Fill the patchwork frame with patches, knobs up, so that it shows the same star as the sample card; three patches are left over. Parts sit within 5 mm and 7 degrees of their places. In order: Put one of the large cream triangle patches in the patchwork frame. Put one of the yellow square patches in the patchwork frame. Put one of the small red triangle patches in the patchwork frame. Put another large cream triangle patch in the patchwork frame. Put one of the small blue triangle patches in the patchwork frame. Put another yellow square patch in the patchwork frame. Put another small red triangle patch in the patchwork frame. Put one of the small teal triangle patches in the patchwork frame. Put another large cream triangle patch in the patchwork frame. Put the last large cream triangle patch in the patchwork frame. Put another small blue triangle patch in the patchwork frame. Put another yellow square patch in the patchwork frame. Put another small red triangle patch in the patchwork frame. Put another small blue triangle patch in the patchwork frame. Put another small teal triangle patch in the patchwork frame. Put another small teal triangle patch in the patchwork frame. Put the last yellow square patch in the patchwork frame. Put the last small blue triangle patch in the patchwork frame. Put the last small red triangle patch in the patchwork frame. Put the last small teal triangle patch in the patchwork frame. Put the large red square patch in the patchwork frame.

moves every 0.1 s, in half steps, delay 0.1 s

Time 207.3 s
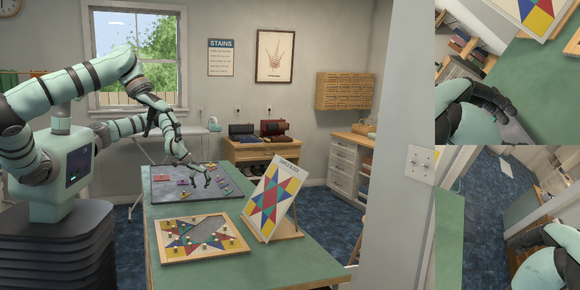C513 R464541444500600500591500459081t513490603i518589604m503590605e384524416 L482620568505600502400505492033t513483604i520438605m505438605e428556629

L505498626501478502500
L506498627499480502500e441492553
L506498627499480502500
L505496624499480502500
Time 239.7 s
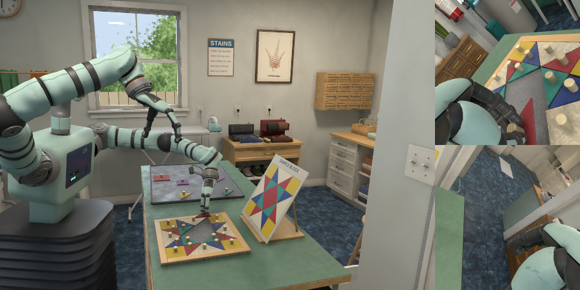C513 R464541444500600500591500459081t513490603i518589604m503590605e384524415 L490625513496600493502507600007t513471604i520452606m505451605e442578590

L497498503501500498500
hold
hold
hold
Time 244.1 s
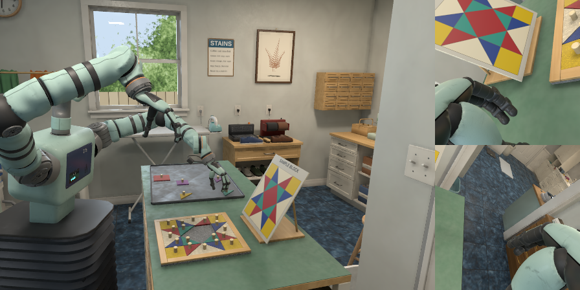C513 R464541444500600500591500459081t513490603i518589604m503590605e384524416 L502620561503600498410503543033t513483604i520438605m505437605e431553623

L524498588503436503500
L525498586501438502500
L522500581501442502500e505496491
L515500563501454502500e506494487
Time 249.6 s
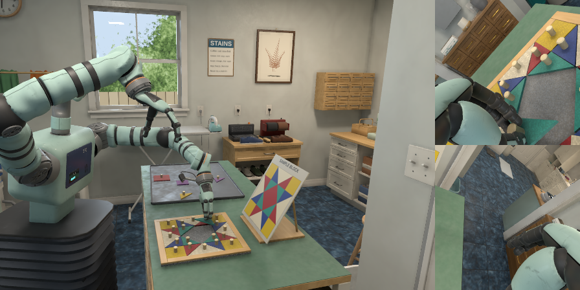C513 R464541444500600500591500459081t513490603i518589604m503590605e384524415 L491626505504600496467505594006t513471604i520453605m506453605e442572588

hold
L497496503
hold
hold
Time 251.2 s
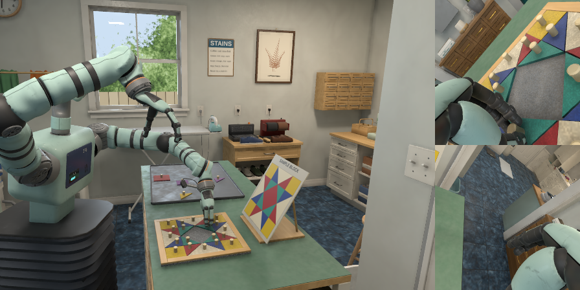C513 R464541444500600500591500459081t513490603i518589604m503590605e384524415 L492633506504600495470506595006t513471604i520453605m506453605e442578589

hold
Lt499499500i500501500
L498498501t500499500m500501500
Lt500501500i500499500m500499500
L497496503t500501500i500498500m500498500
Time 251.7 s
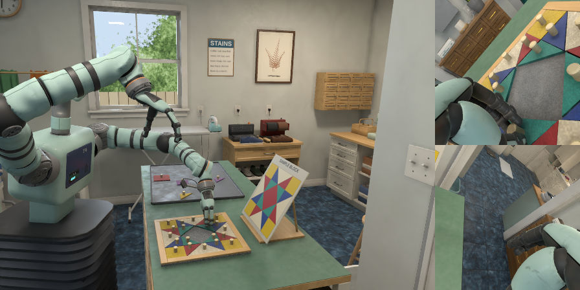C513 R464541444500600500591500459081t513490603i518589604m503590605e384524415 L492633506504600495470506595006t513472604i520453605m506453605e442578588

L497494503t500502500i500497500m500497500
Lt500503500i500497500m500497500
L498494501t500504500i500495500m500494500
L498492501t500502500i500495500
L498480501t500501500
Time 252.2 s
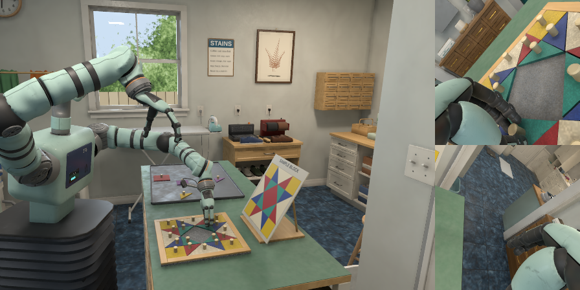C513 R464541444500600500591500459081t513490603i518589604m503590605e384524415 L492632506504600495470506595013t513475604i520449605m506449605e442577589

L497466503
L495460503e502476499
L496464501e501478498
L498476501
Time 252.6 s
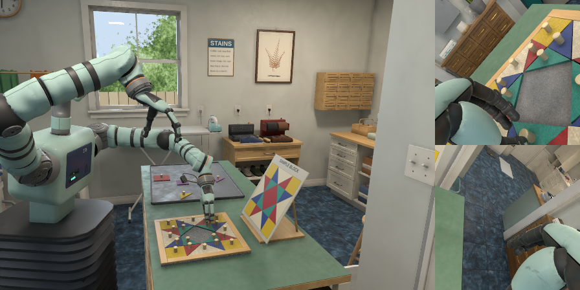C513 R464541444500600500591500459081t513490603i518589604m503590605e384524415 L492627506504600495470506595018t513476604i520446605m506445605e442574589

hold
hold
hold
L500490521t500503500i500497500m500497500
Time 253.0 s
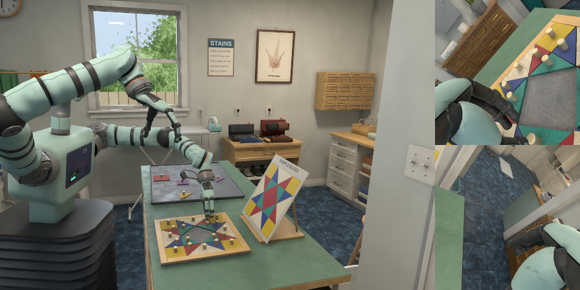C513 R464541444500600500591500459081t513490603i518589604m503590605e384524415 L492624506504600495470506595018t513476604i520446605m506445605e442572589

L502482542500496500500t500508500i500492500m500492500
L502478571500492500500i500493500m500493500
L504478601500488500500
L502486620501486502500e480482588
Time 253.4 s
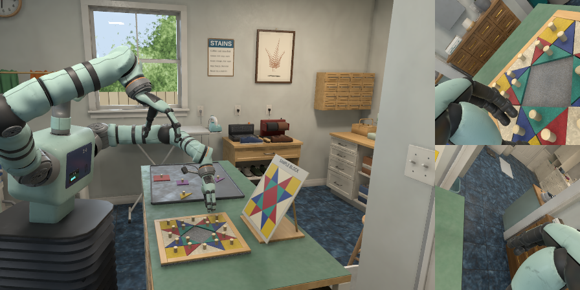C513 R464541444500600501591500460081t513490603i518589604m503590605e384524416 L493621517505600495466506594031t513482604i520439605m506439605e442570598

L497494624501486502500e471484592
L491496624501486502500e465490590
L487496623501486502500e458492588
L479498621501484502500
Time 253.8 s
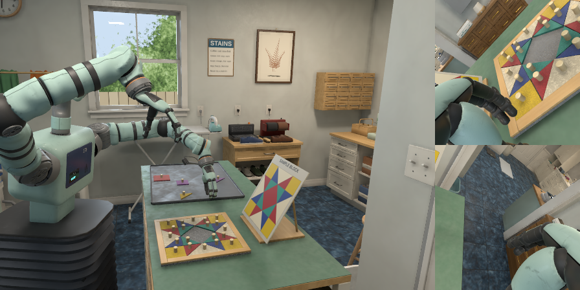C513 R464541444500600500591500459081t513490603i518589604m503590605e384524415 L493620545504600496456505589033t513483604i520438605m506438605e435566619

L473498621501484502500
L467498620501484502500
L459498617501484502500
L452498615503484503500
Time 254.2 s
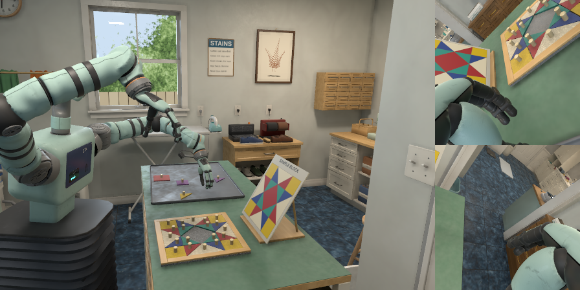C513 R464541445500600500591500459081t513490603i518589604m503590605e384524415 L487620571504600497445505583033t513483604i520438605m506438605e422564638

L445498611503484503500
L437496607501484502500
L432496603501484504500
L427498599501484504500
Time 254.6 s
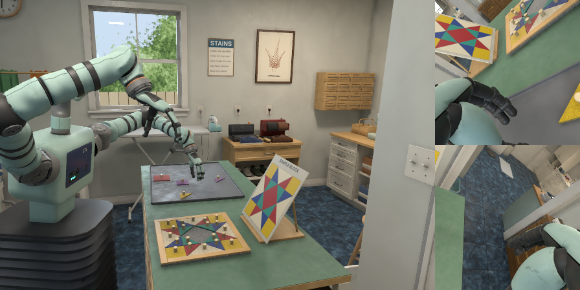C513 R464541445500600500591500459081t513490603i518589604m503590605e384524415 L474620595503600499435503576033t513484604i520438605m506438605e402559653

L420498593501484502500
L416498588501486502500
L411498584501486504500
L405498581501484504500e394464498
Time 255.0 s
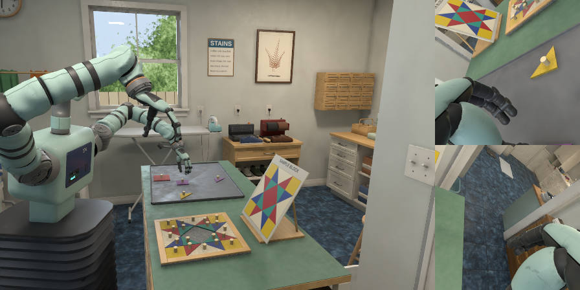C513 R464541445500600500591500459081t513490603i518589604m503590605e384524416 L457620616502600499426502567033t513484604i520438605m506438605e380552659

L403498576501484502500
L401500569499486502500
L405500562499488504500
L426500545501492502500
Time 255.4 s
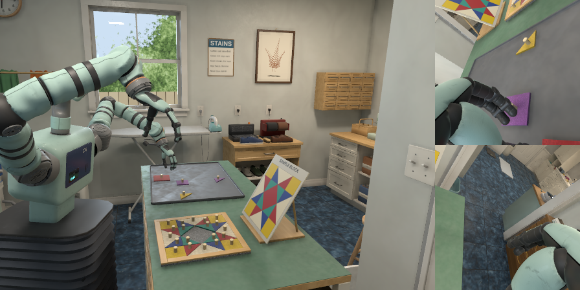C513 R464541445500600500591500459081t513490603i518589604m503590605e384524416 L435620632501600500419501558033t513484604i520438605m506438605e355544657

L452502528501494502500
L477500514
L493498504
hold
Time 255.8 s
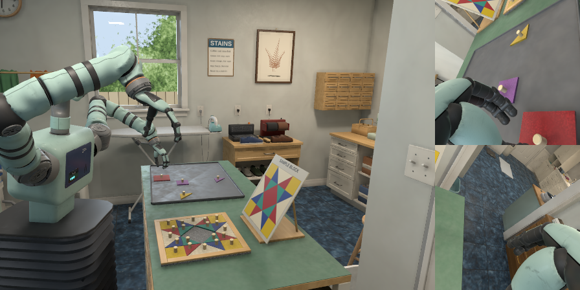C513 R464541445500600500591500459081t513490603i518589604m503590605e384524416 L427621638500600500417500555033t513484604i520438605m506438605e345543654

hold
hold
hold
hold
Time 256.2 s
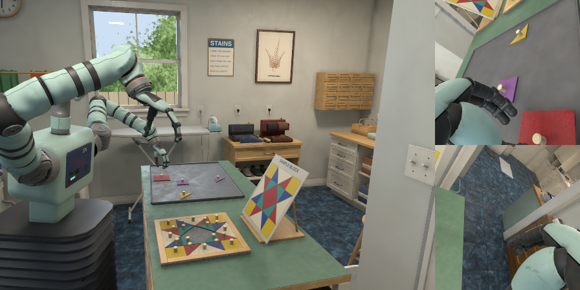C513 R464541445500600500591500459081t513490603i518589604m503590605e384524416 L427621638500600500417500555033t513484604i520438605m506438605e344543653

L499496498
hold
hold
hold
L496520499t500495500i500504500m500505500
